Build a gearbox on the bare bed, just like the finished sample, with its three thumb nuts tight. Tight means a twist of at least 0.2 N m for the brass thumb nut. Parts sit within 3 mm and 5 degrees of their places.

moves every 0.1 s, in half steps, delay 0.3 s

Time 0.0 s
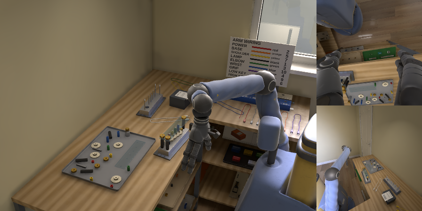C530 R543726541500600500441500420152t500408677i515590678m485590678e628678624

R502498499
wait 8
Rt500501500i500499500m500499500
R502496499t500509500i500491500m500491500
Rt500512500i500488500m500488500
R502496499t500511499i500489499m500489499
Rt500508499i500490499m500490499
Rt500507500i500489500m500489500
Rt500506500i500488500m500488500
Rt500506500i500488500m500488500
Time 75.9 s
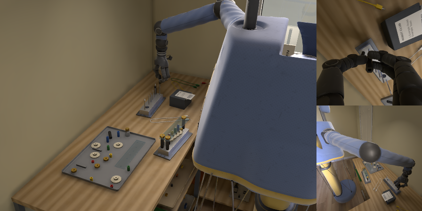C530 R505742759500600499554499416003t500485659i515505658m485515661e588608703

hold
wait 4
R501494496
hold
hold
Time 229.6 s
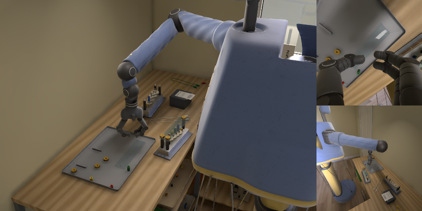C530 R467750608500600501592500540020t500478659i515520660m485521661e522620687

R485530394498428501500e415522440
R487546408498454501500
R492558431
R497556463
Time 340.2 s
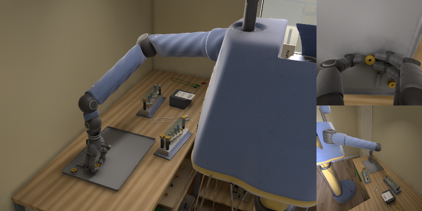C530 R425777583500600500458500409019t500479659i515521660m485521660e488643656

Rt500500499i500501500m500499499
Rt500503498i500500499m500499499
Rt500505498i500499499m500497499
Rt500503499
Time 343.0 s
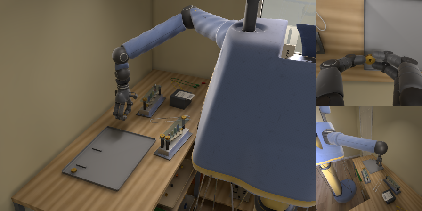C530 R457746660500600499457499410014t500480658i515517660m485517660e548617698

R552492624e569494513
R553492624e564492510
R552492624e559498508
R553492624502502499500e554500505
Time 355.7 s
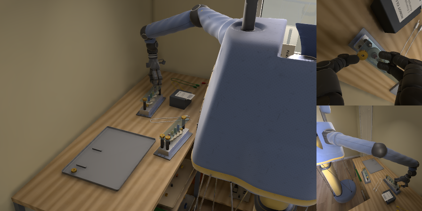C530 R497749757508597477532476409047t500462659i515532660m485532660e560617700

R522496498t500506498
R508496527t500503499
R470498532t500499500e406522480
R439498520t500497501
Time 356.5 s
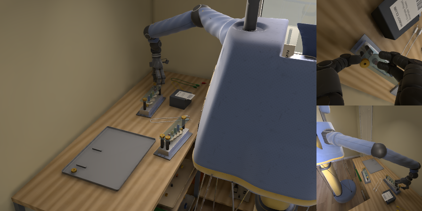C530 R499749760507597476532475408041t500468658i515532660m485532660e555618699

hold
hold
hold
hold
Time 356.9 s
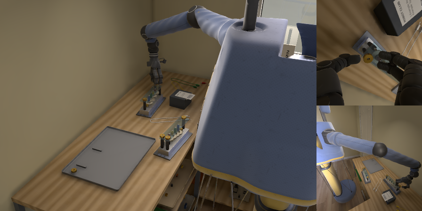C530 R497748761507597477532476408043t500467659i515532660m485532660e552618699

R503496495
hold
hold
R477496473
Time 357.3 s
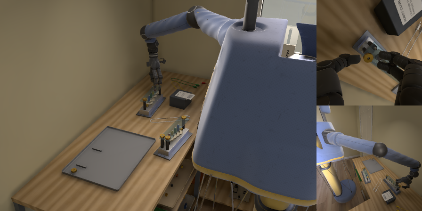C530 R496749761508597477532476408043t500467659i515532660m485532660e552618699

R461496451
R480496446
R516496462
R532496495
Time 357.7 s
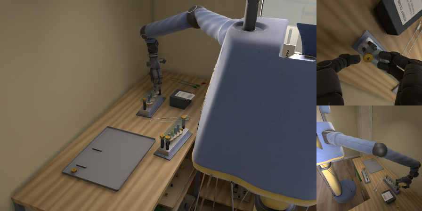C530 R493749758507597477532476408043t500467659i515532660m485532660e552618699

R526496526
R526498530
R533498519t500501499
R538498503
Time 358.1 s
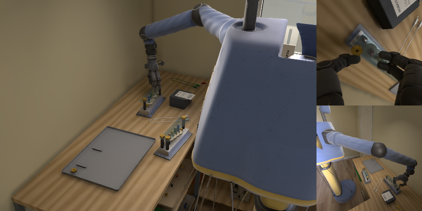C530 R494748753507597477532476408043t500466659i515532660m485532660e557617700

R539496492t500503499
R538496480t500505499
R532496476t500506499
R522496496t500506499
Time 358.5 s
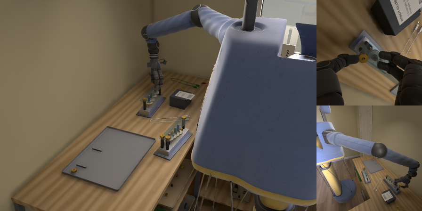C530 R498749757508597477532476408046t500463659i515532660m485532660e559617700

R507496525t500504499
R468496532t500499500
R433498520
R424496483
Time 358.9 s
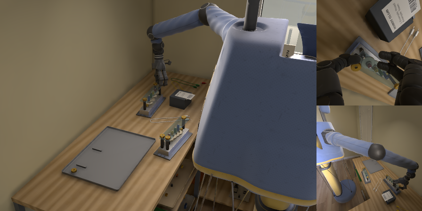C530 R505749755507597477532476408042t500468658i515532660m485532660e567616702

R444494452
R488494445
R524494460
R532496497
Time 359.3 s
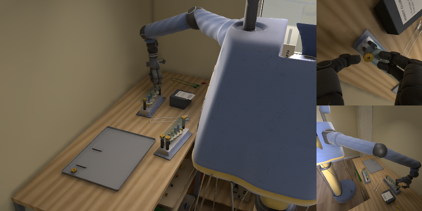C530 R494749759508597476531475408042t500467658i515532660m485532660e551619698

R524496524e472512491
R526500530e468514491
R535498519
R546498507
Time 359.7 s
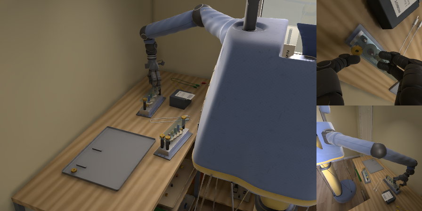C530 R494748753507597477533476409043t500466658i515532660m485532660e557617700

R546498495
R538498480t500505500
R532496474
R520496496t500505500
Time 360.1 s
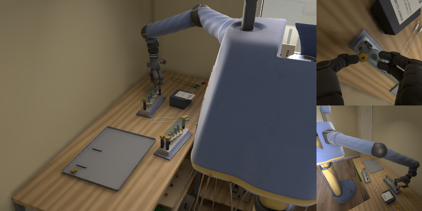C530 R499749757508597477532476408046t500463659i515532660m485532660e562616701

R505496525t500503499
R468498532t500500499
R435498521t500498500
R426496484
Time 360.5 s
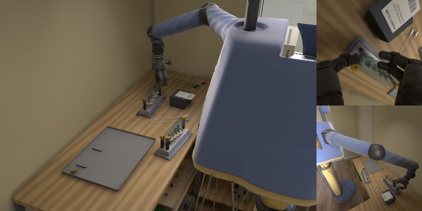C530 R505748756507597477532476408041t500468659i515532660m485532660e565616701

R444494452
R488494445
R522494460
R532496495
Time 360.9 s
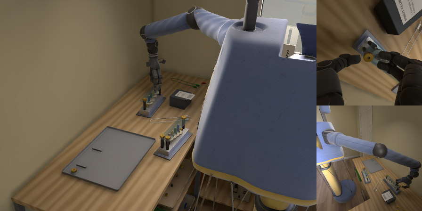C530 R493749758508597477531475408043t500467659i515532660m485532660e552619698

R524498524
R526500530
R535498519
R546498507t500501500
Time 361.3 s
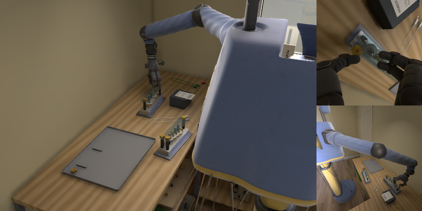C530 R494748753507597477533476409043t500466659i515532660m485532660e557618700

R543498496
R538496480t500505499e524498503
R532496474t500506499
R522496496
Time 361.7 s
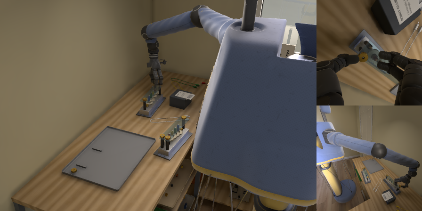C530 R498749757508597477532476408047t500463659i515532660m485532660e560618700

R505496525t500503499
R470498532t500499500
R442498521
R452496506
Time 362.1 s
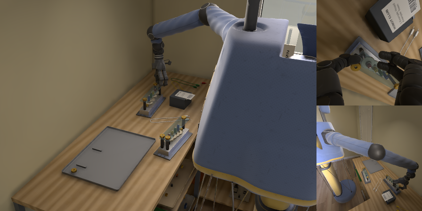C530 R505749755507597477532476408042t500468658i515532660m485532660e567616702

R480494497
hold
hold
hold
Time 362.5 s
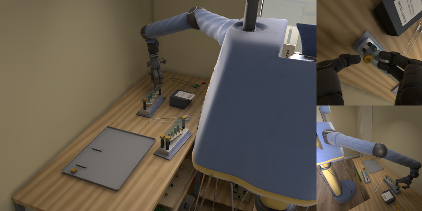C530 R496749761508597477531475408042t500467658i515532660m485532660e552620698

hold
hold
hold
R479494471
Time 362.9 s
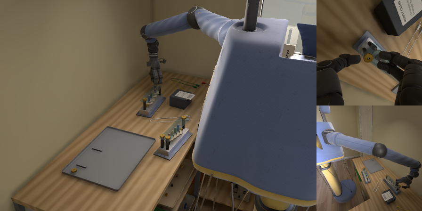C530 R496749761507597477532476408042t500467658i515532660m485532660e552619698

R460494449
R480496446
R516496462
R532496497
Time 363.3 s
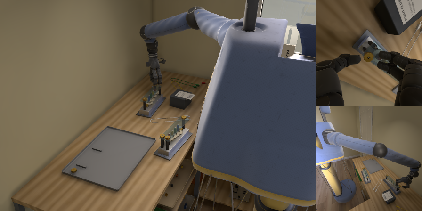C530 R492749757507597477532476408042t500467658i515532660m485532660e552619699

R526496524
R525498528
R532498518
R544498508
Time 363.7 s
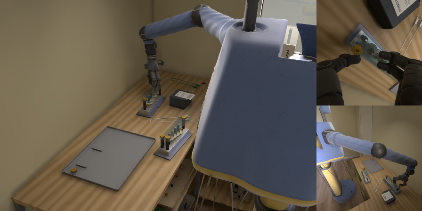C530 R494748753507597477532476408043t500467658i515532660m485532660e557618700

R544500495
R538496480
R534496473t500505499
R524496495t500506499e494506500
